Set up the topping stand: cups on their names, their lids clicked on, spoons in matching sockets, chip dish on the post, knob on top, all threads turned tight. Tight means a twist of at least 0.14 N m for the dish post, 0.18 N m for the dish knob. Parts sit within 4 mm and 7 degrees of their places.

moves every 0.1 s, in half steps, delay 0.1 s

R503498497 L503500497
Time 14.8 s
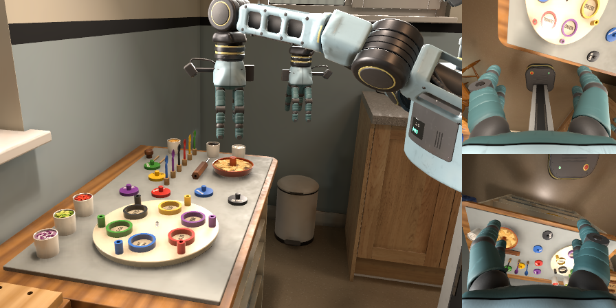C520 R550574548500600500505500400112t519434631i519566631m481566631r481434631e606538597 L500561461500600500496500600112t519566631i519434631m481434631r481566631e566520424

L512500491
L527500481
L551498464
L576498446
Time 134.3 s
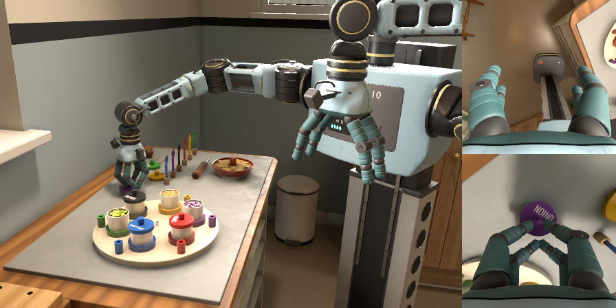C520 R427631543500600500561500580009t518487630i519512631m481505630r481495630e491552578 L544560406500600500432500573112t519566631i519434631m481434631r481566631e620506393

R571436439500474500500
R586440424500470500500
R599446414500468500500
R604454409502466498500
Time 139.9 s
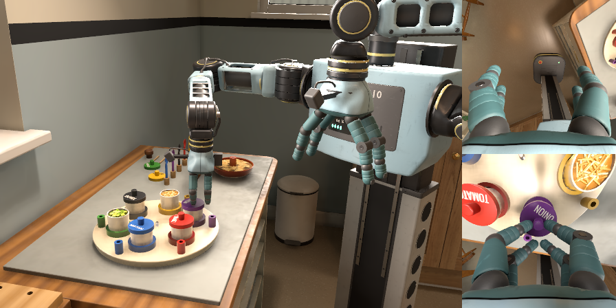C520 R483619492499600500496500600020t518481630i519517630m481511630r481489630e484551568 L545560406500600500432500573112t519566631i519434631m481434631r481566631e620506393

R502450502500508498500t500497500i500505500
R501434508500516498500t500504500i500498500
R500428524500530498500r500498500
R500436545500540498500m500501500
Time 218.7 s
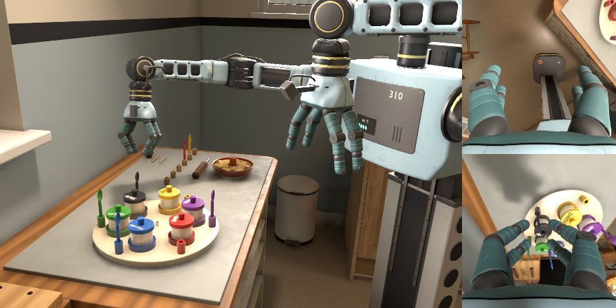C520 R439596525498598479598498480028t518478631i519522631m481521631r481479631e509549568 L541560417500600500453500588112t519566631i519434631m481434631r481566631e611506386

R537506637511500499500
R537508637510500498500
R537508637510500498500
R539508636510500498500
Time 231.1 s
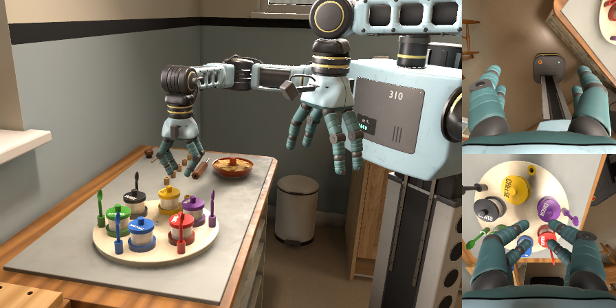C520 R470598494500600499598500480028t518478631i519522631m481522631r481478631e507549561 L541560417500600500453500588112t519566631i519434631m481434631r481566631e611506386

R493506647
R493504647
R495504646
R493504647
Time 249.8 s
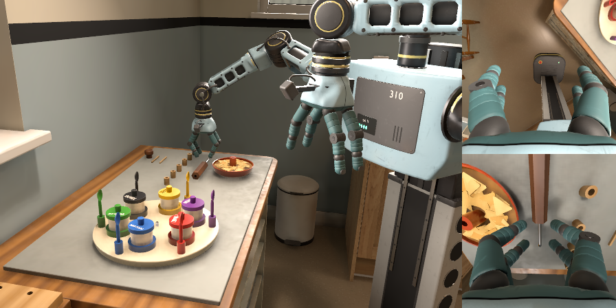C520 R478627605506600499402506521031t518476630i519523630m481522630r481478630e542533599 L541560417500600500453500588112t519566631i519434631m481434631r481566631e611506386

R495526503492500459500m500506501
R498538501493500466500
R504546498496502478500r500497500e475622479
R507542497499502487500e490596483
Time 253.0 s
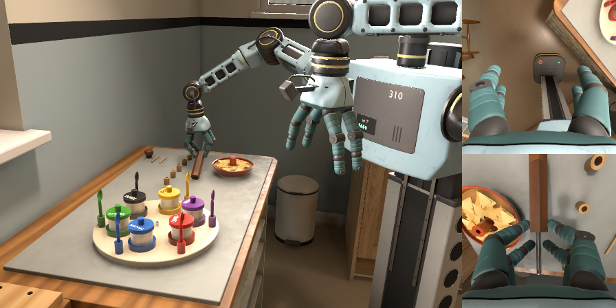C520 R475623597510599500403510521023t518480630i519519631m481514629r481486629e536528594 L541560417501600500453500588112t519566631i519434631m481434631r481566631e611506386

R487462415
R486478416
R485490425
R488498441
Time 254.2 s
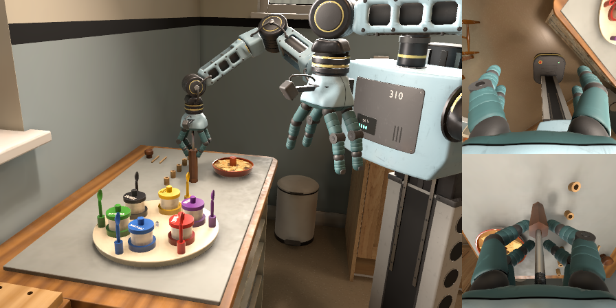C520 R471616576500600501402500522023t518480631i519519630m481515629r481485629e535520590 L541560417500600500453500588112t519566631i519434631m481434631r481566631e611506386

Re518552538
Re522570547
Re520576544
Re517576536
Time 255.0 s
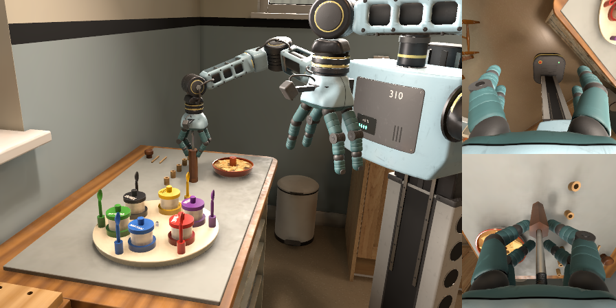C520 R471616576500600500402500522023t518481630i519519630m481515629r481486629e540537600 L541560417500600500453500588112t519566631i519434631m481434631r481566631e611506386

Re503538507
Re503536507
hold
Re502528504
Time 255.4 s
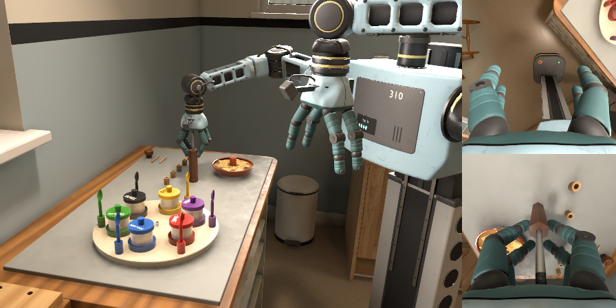C520 R471616576500600500402500522023t518481630i519519630m481515629r481486629e542543601 L541560417500600500453500588112t519566631i519434631m481434631r481566631e611506386

hold
hold
hold
hold
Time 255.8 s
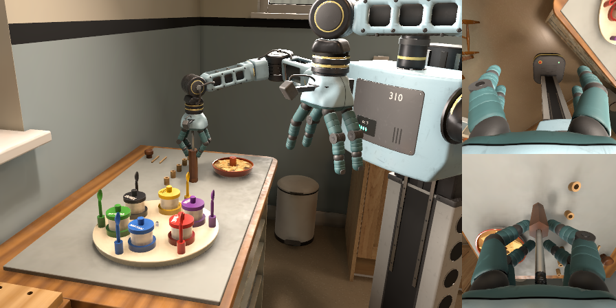C520 R471616576500600501402500522023t518481630i519519630m481515629r481486629e542547602 L541560417500600500453500588112t519566631i519434631m481434631r481566631e611507386

hold
R502488499t500505499i500491498m500497500r500502500
R501474497t500510498i500484495m500490497r500509497
R494454487501496502500t500514495i500478491m500484493r500516493
R486442474501494502500i500478490
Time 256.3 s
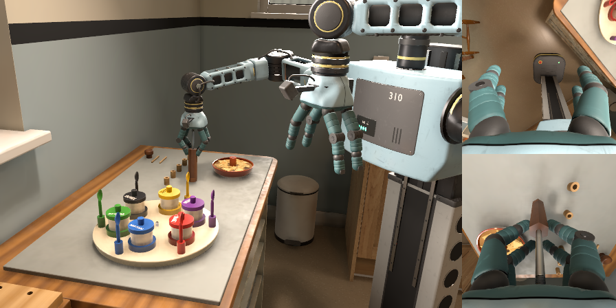C520 R471614576500600501402500522021t518481631i519518631m481510628r481490628e542547602 L540560417500600500453500588112t519566631i519434631m481434631r481566631e611507386

R468438449501490502500t500516494i500476490m500489495r500511495
R450442426502488499500
R437450406502486499500
R428460392502484499500
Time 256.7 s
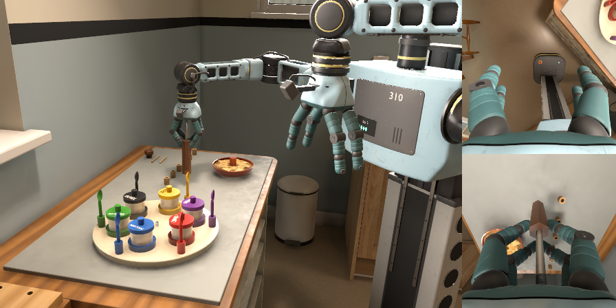C520 R465604568500600501401499516020t518482631i519518631m481506626r481494627e537549599 L541560417500600500453500588112t519566631i519434631m481434631r481566631e611507386

R428466383501484502500
R434470376501484502500
R445472371502484504500
R456472366502484504500
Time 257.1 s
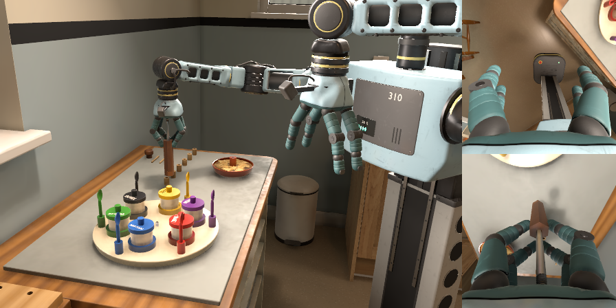C520 R453599549500600502400500508020t518482631i519518631m481506627r481494627e521557586 L540560417500600500453500588112t519566631i519434631m481434631r481566631e611507386

R469474362502482504500
R481474359501482502500
R498474358501482502500
R512474358501484502500
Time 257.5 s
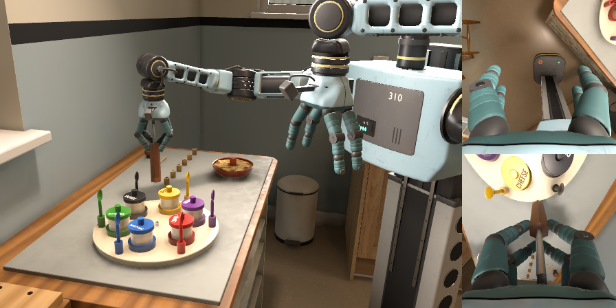C520 R448595527499600503400499498020t518482631i519518631m481506627r481494627e510558570 L541560417500600500453500588112t519566631i519434631m481434631r481566631e611507386

R523478359501484502500
R530486360501484502500
R533508370501484502500
R531528382499484503500
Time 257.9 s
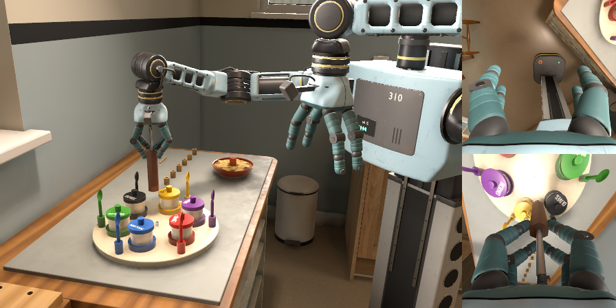C520 R450592504498600504401499489020t518482631i519518631m481506627r481494627e505558555 L541560417500600500453500588112t519566631i519434631m481434631r481566631e611507386

R525552411499486503500
R517564441498488501500
R511558471
R507546486500494500500
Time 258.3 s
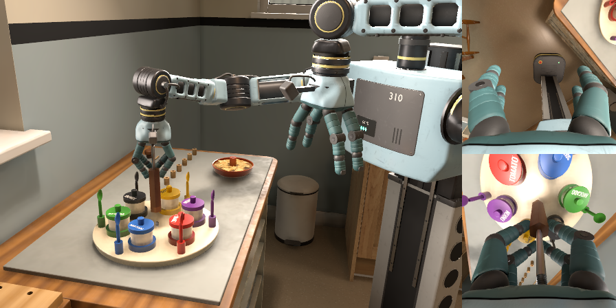C520 R454600489497600503402498481020t518482631i519518631m481506627r481494627e504560545 L541560417500600500453500588112t519566631i519434631m481434631r481566631e611507386

R505528496
R502514499
hold
hold
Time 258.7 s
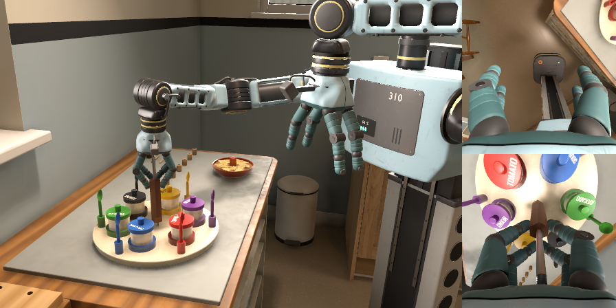C520 R454605488497600504402498479020t518482631i519518631m481506627r481494627e504563544 L541560417500600500453500588112t519566631i519434631m481434631r481566631e611507386

hold
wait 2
R504496500501500502500
R505494502503500503500
R505492502506500504500
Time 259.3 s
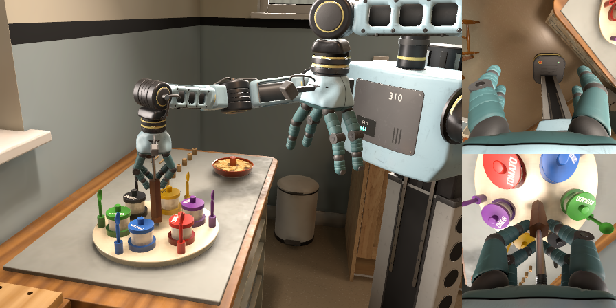C520 R454606488497600504402498479020t518482631i519518631m481506627r481494627e504563545 L541560417500600500453500588112t519566631i519434631m481434631r481566631e611507386

R505492502508500503500
Ri500475489
hold
hold
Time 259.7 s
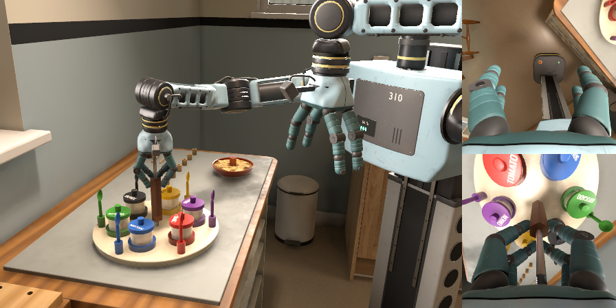C520 R455605489495600508402497479020t518482631i519518631m481506627r481494627e504562544 L541560417500600500453500588112t519566631i519434631m481434631r481566631e611507386

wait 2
R503500501501500502500
R503506501503500503500
R503514501
R502520499
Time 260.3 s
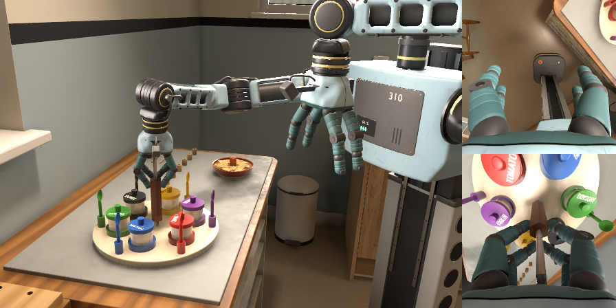C520 R455605489494599509402496479020t518482631i519518631m481506627r481494627e504562544 L541560417500600500453500588112t519566631i519434631m481434631r481566631e611507386

R502520499
R503518501
hold
hold
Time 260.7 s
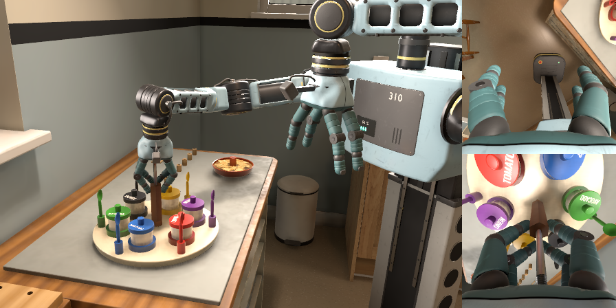C520 R455609488494599509402496479020t518482631i519518631m481506627r481494627e504563544 L541560417500600500453500588112t519566631i519434631m481434631r481566631e611507386

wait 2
Rt500511497i500481492m500493497r500507497
R503502501499498498500t500504499i500493498m500498499r500502499
R504502494494498496500t500499500i500501500m500501500r500499500
R505504487489500494500t500497500i500503500m500503500r500497500
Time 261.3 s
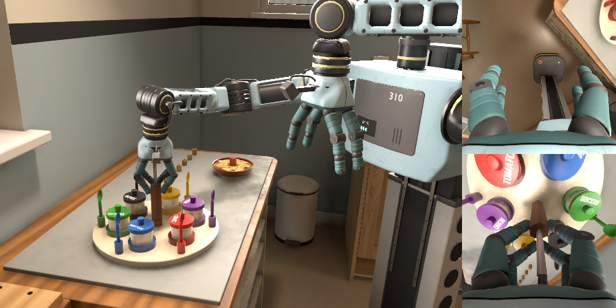C520 R455609488495599509402497479021t518481631i519519631m481506627r481494627e505564544 L541560417500600500453500588112t519566631i519434631m481434631r481566631e611507386

R506504480486500493500t500496500i500504500m500504500r500496500
R506500480486502493500
R507498486491504495500t500499500i500501500m500506501r500493501
R504498494495506498500m500509503r500491503
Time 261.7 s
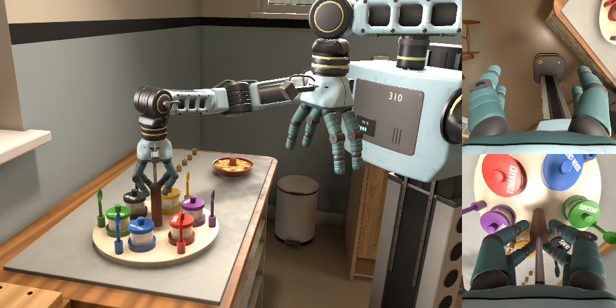C520 R455609485498600502402499479029t518478631i519523631m481510627r481490627e505564543 L541560417500600500453500588112t519566631i519434631m481434631r481566631e611507386

Rm500510503r500490503
Rm500508503r500492503
R503500501500502500500m500506502
Rr500497501
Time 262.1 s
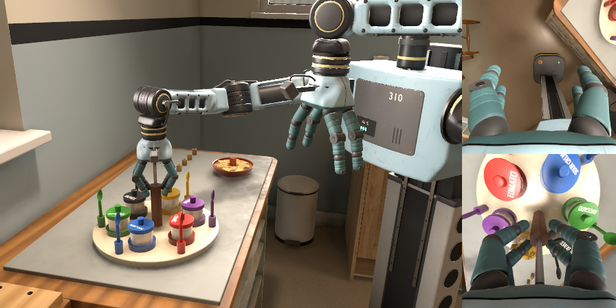C520 R455609485499600500402499482029t518478631i519522631m481520630r481480630e505564543 L541560417500600500453500588112t519566631i519434631m481434631r481566631e611507386

hold
R503498501r500498500
Rt500504500i500495500m500495500r500504500
R503498501500498500500m500495500
R503498501500496500500t500504500
Rt500504500i500495500m500495500r500504500
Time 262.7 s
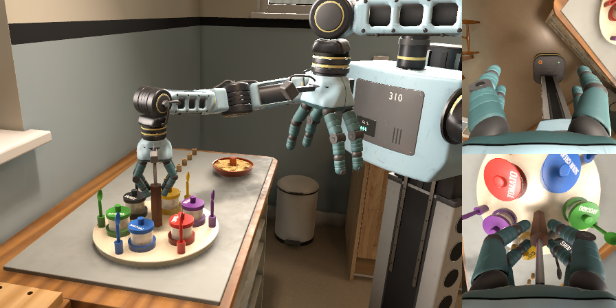C520 R455609485499600500402499482023t518480631i519520631m481519631r481481631e505564543 L541560417500600500453500588112t519566631i519434631m481434631r481566631e611507386

Rt500504500i500495500m500495500r500504500
Rt500504500i500495500m500495500r500504500
Rt500504500i500495500m500495500r500504500
Rt500504500i500495500m500495500r500504500
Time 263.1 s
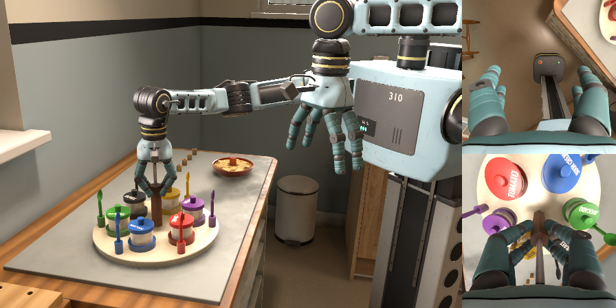C520 R455609485499600500402499480013t518485631i519514631m481514631r481485631e505564543 L541560417500600500453500588112t519566631i519434631m481434631r481566631e611507386

R502498499500524500500t500504500i500495500m500495500r500504500
R502498499500568500500t500504500i500495500m500495500r500504500
R503498501498608501500t500504500i500495500m500495500r500504500
R503500501498632501500t500504500i500495500m500499500r500504500
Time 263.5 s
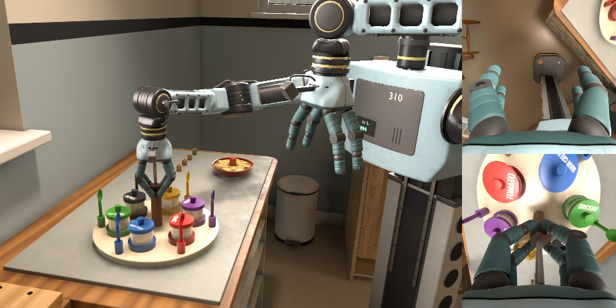C520 R455609485499600501400499493004t518490631i519509631m481509631r481489631e505564543 L541560417500600500453500588112t519566631i519434631m481434631r481566631e611507386

R503500501498640501500t500499500m500500499r500504500
R503500501500644500500t500505498i500492496m500490496r500507497
R503500501500646500500t500514492i500479487m500475486r500520488
R503500501500646500500t500524486i500469477m500464475r500530478
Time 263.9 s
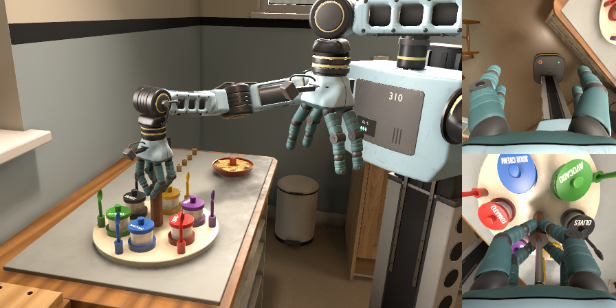C520 R455609485499600500423500563000t518490631i519506631m481509631r481493631e505566542 L541560417500600500453500588112t519566631i519434631m481434631r481566631e611507386

R504498500499644503500t500524485i500468476m500465474r500532476
R504498500499644503500i500469476
R502496499499644503500
R502496499498646501500
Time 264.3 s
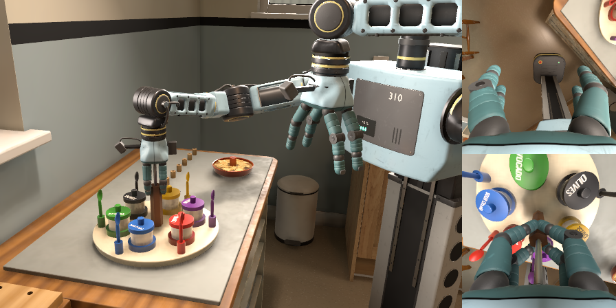C520 R455610485499600500493500600000t519493629i519503629m481505630r481495629e505567542 L541560417500600500453500588112t519566631i519434631m481434631r481566631e611507386

R502498499498646501500t500522487
R503498501500646500500e505516487
R503498501500646500500
R502498499500646500500
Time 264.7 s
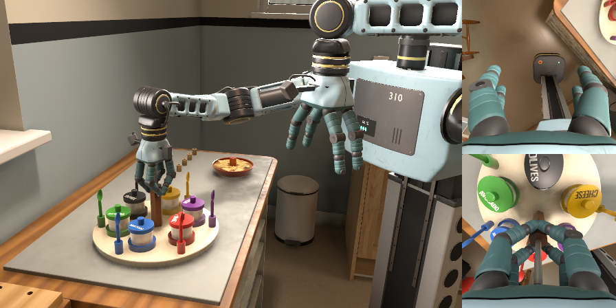C520 R455610485499600500568500573000t519493629i519503629m481505630r481495629e506569541 L541560417500600500453500588112t519566631i519434631m481434631r481566631e611507386

R502498499501644502500
R503498501499644503500
R503498501499644503500
R501498502498646501500
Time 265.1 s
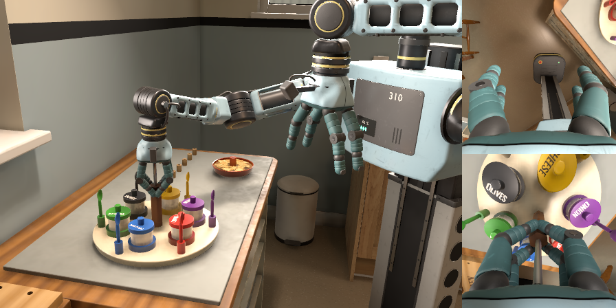C520 R455610485499600500600501501000t519493629i519503630m481505630r481495629e506572540 L541560417500600500453500588112t519566631i519434631m481434631r481566631e611507386

R501498502498646501500
R501498502500646500500
R501498502500646500500e501500493
R501498502500646500500
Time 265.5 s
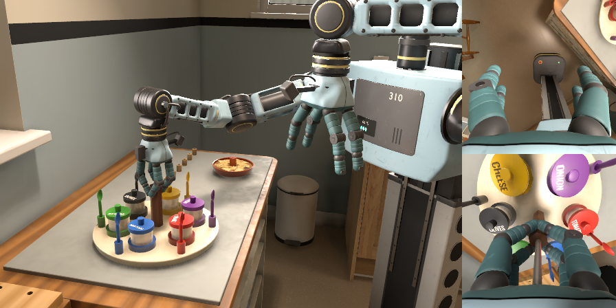C520 R455610485499600500569501428000t519493629i519503630m481505630r481495629e507574539 L541560417500600500453500588112t519566631i519434631m481434631r481566631e611507386

R503498501498644501500e499498498
R503498503498644501500
R503498503498620501500
R503498503500578500500
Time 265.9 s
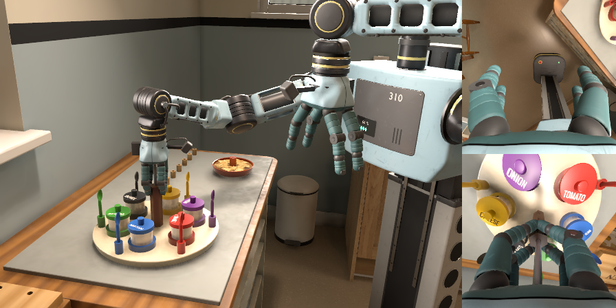C520 R455610485499600500495500400000t519493629i519503630m481505630r481495629e507574538 L541560417500600500453500588112t519566631i519434631m481434631r481566631e611507386

hold
hold
hold
hold
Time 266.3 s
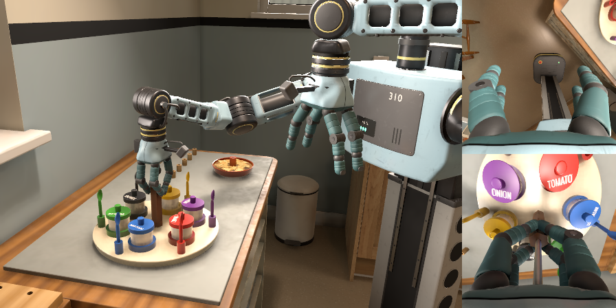C520 R455610485500600501462500408000t519493629i519503630m481505630r481495629e507575538 L541561417500600500453500588112t519566631i519434631m481434631r481566631e611507386

Rt499516491i500478484m500475483r500523485
R503498503500496500500t499504499i500495497m500493496r500506497
Rt500491501i500511501m500509500r500491501
R503498501500490500500t500490502i500512502m500511501r500488502
R503498501500454500500t500491501i500512501m500511500
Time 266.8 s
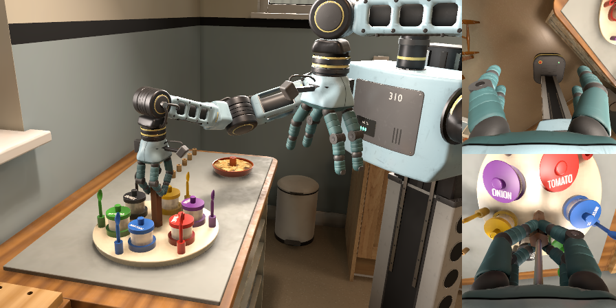C520 R455610485500600501462500407000t519492630i519506630m481507630r481494629e507575538 L541560417500600500453500588112t519566631i519434631m481434631r481566631e611507386

R502498499500412500500i500509501m500508501r500492501
R503498501500378500500i500504500m500503500
R503498501500364500500i500501500r500499500
R503498501500360500500
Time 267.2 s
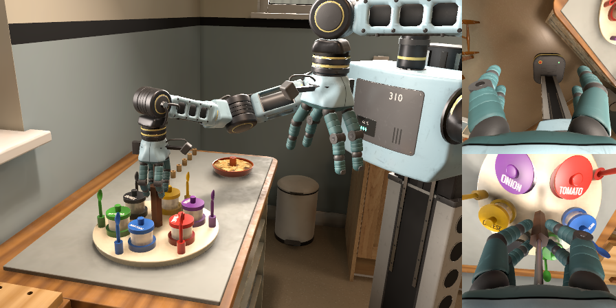C520 R455610485499600500500500400018t519483631i519517631m481518631r481483631e507573539 L541560417500600500453500588112t519566631i519434631m481434631r481566631e611507386

R503498501500358500500
R503498501502358499500
R503498501502358499500
R501500502502358499500
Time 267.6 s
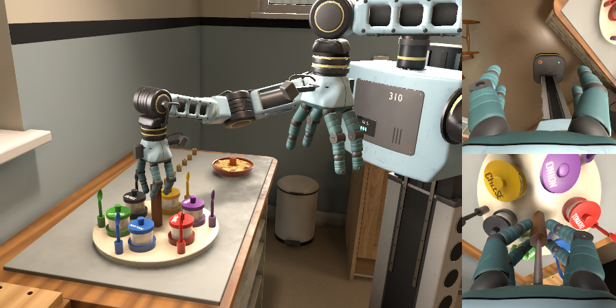C520 R455610485499600500571501430018t519483631i519517631m481518631r481483631e506571540 L541560417500600500453500588112t519566631i519434631m481434631r481566631e611507386

R503498501500358500500
R503498501500356500500
R503498501500356500500
R503498501502358499500
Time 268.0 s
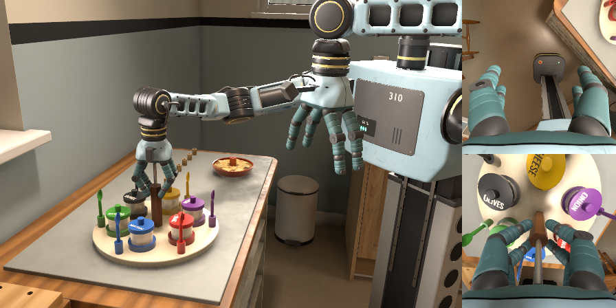C520 R455610485499600500600501502018t519483631i519517631m481518631r481483631e505568542 L541560417500600500453500588112t519566631i519434631m481434631r481566631e611507386

R503498501502358499500e499494498
R502498499500358500500
R502498499500356500500
R503498501500356500500
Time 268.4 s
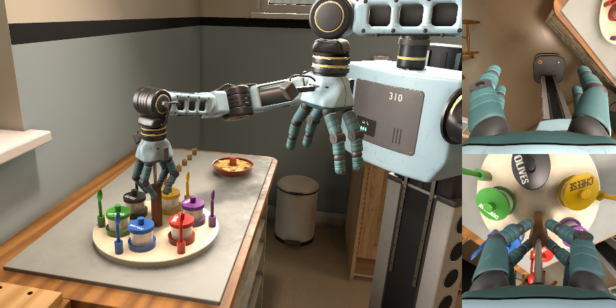C520 R455610485499600501568500574018t519483631i519517631m481518631r481483631e505567542 L541560417500600500453500588112t519566631i519434631m481434631r481566631e611507386

R503498501500358500500
R503498501502358499500
R501498502502358499500
R501500502502358499500
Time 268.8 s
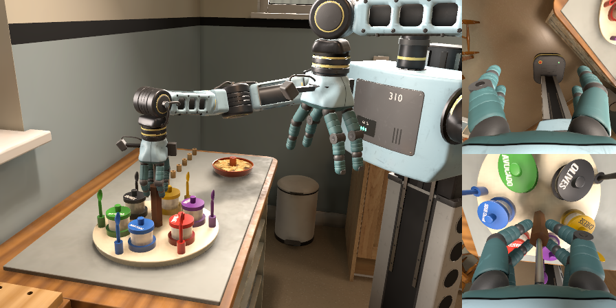C520 R455610485499600500494500600018t519483631i519517631m481518631r481483631e505565543 L541560417500600500453500588112t519566631i519434631m481434631r481566631e611507386

R503500501500358500500
R503498501500358500500
R503498501500356500500
R503498501502356499500
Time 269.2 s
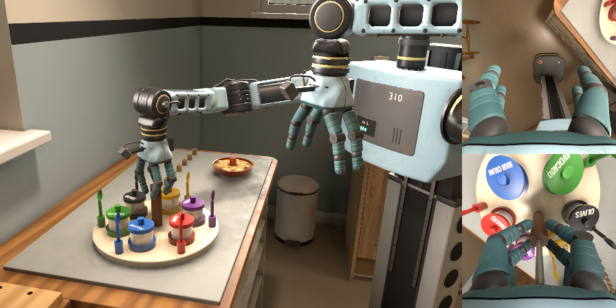C520 R455610485499600501424499565018t519483631i519517631m481518631r481483631e504563543 L541560417500600500453500588112t519566631i519434631m481434631r481566631e611507386

R503498501502364499500
R503498501502402499500
hold
R503498501499478498500
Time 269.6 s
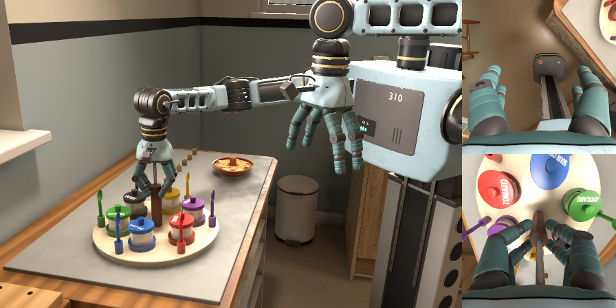C520 R455610485499600501400499497018t519483631i519517631m481518631r481483631e504562544 L541560417500600500453500588112t519566631i519434631m481434631r481566631e611507386

hold
hold
hold
hold
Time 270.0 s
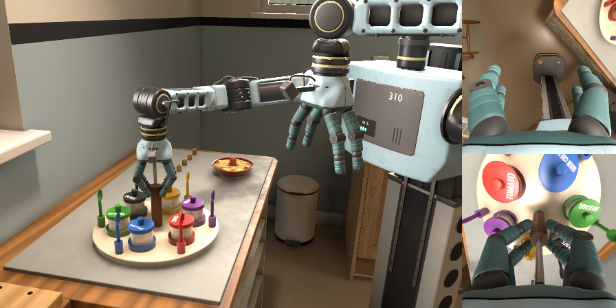C520 R455610485500600500401500487018t519483631i519517631m481518631r481483631e504562544 L541560417500600500453500588112t519566631i519434631m481434631r481566631e611507386

R503500501501498502500t500504500i500495500m500495500r500504500
hold
Rt500505500r500504500
R503498501500498500500t500505500i500495500m500495500r500505500
Rt500505500i500495500m500495500
